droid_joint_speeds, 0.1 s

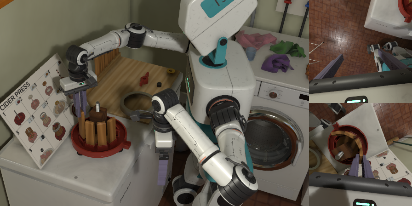R joints 102 -2 -90 49 -81 97 -69, 554 9 199, 1 0 -100, 86 51 1, 11. L joints 153 82 -117 130 -60 111 -128, 270 340 259, 0 0 -100, 0 -100 0, 128. Torso joints 377. Base. Camera 377 1271 1243, -6 -78 -62, -100 5 5

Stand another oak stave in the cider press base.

[-0.08, 0.05, -0.03, 0.11, -0.03, -0.08, 0.01, 1.00, 0.00, 0.00, 0.00, 0.00, 0.00, 0.00, 0.00, 0.00, 0.000, 0.000, 0.000, 0.00]
